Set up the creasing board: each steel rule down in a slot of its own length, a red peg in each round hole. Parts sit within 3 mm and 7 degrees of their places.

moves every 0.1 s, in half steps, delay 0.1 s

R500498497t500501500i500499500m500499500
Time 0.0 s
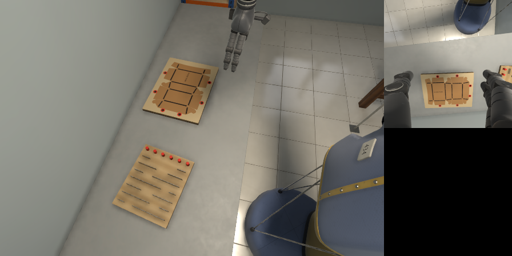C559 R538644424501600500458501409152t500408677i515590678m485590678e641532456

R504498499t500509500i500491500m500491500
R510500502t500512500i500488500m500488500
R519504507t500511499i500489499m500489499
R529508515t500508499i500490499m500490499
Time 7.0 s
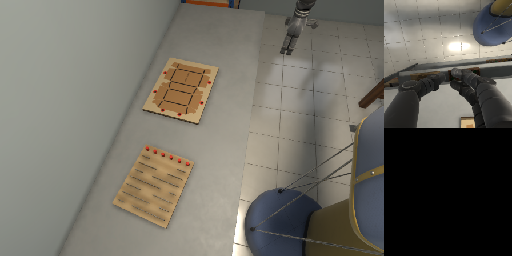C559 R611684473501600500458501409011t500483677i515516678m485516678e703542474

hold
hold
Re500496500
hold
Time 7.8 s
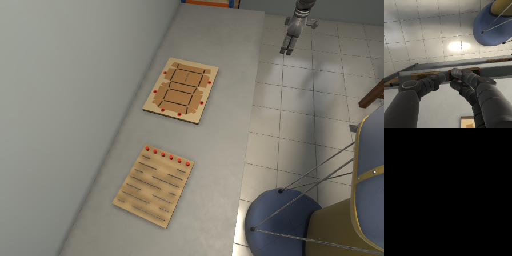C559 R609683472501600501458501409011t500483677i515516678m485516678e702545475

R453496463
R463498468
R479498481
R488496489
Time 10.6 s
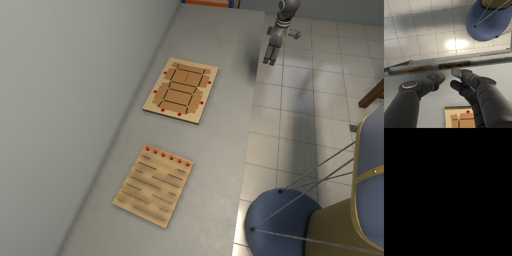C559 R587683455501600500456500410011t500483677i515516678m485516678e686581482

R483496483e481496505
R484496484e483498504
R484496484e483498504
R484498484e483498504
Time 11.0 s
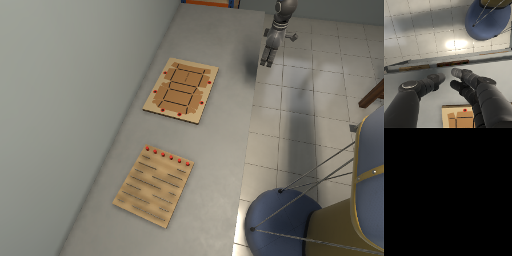C559 R583683452501600500456500410011t500483677i515516678m485516678e681580483

R483496486501502502500e484500503
R484496484e481498503
R480496480e471500503
R458496465e447502508
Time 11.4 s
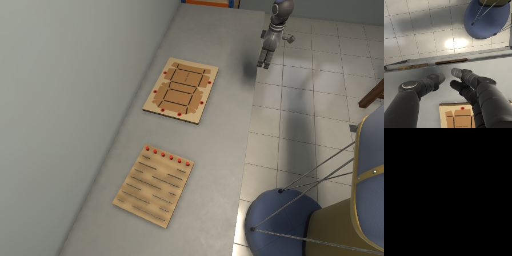C559 R579683449500600500455500411011t500483677i515516678m485516678e675580484

R438498451500502500500e415498511
R424498441e396498509
R414496432500502500500e385500506
R406498425500502500500e372500500
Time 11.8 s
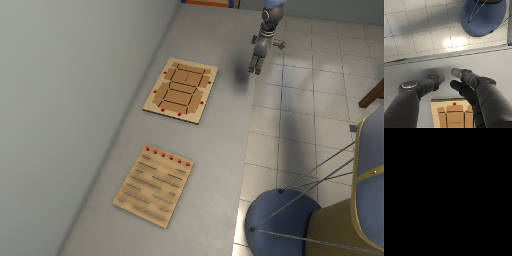C559 R564684438501600500454500411011t500483677i515516678m485516678e652580486

R407498424500502500500e371500493
R410498427e380494488
R410498427501502502500e380494481
R408500425501504502500e379494474
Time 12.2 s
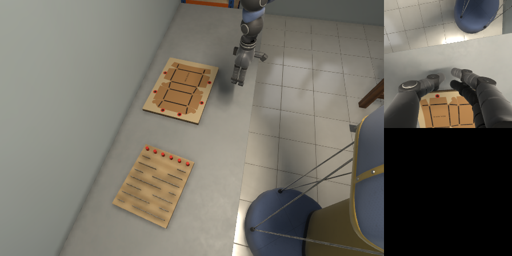C559 R543684422501600500453501412011t500483677i515516678m485516678e621579483

R404500424e372466466
R404502424498502501500e371440459
R403500425498502501500
R404500424498504501500
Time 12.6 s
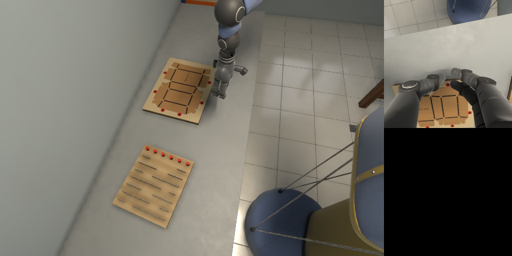C559 R521685406501600500451501413011t500483677i515516678m485516678e592571473

R406504422
R403504422501502502500e385460432
R399502420501502502500e386454424
R396500420500502503500
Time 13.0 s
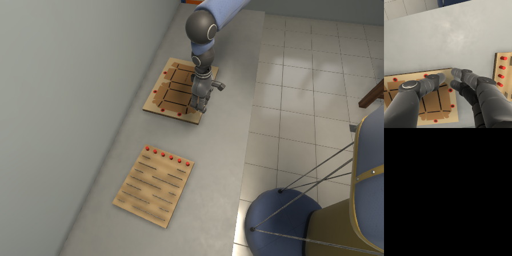C559 R498687389501600501449501414011t500483677i515516678m485516678e565566457

R400506419500504503500
R400504422e413506422
R403508422500502503500e413478409
R402506423500502503500e419480406
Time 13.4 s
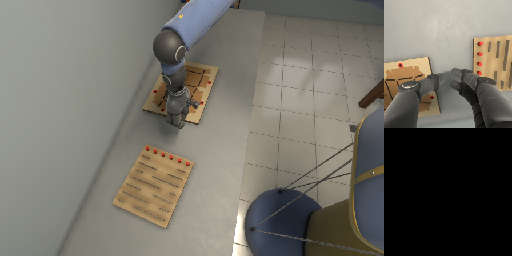C559 R475689372501600500447501415011t500483677i515516678m485516678e545565438

R400504422500502503500
R402506421500504503500
R404506424
R411508428501502502500e434486388
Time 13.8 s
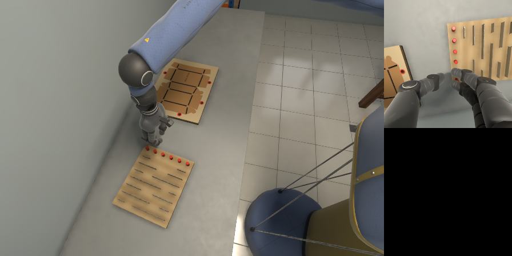C559 R453691355501600500445500417011t500483677i515516678m485516678e529568416

R423508439501502502500e446482396
R439502452500502503500e465506425
R459502467
R473500481
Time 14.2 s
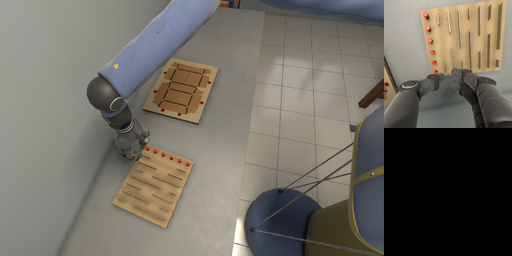C559 R437693343501600500443500418011t500483677i515516678m485516678e520566397

R487498488
R496498493
hold
hold
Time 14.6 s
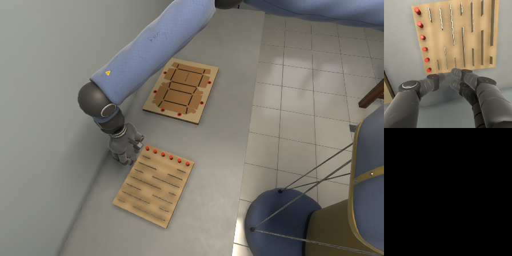C559 R434693341500600500444500417011t500483677i515516678m485516678e519567395

hold
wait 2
R503500497
hold
R502498499
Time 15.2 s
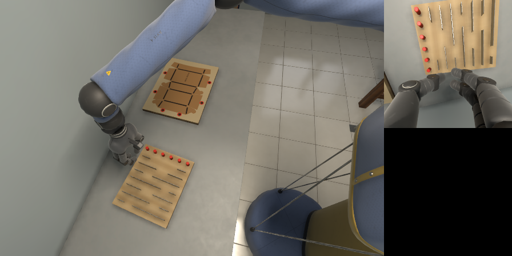C559 R434693341500600500444500417011t500483677i515516678m485516678e519567395

hold
hold
B502500505
B507501519
B513502536
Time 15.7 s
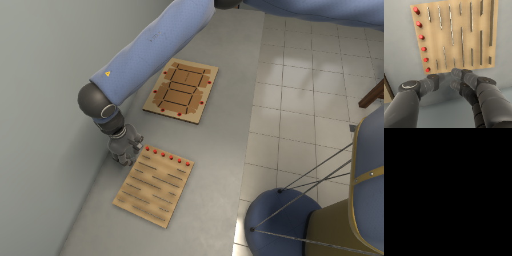C559 R432692336500600499446499416011t500483677i515516678m485516678e515567392

B517503548
B518503552
B516502546
B511502532
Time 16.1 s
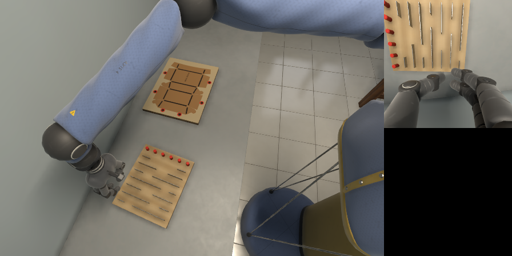C559 R418694306501600500459500409011t500483677i515516678m485516678e494567374

hold
hold
hold
hold
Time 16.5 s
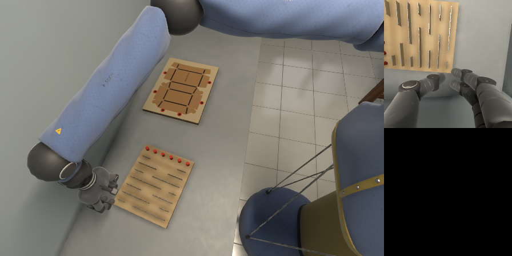C559 R418692301500600500461500408011t500483677i515516678m485516678e491566371

hold
hold
hold
hold
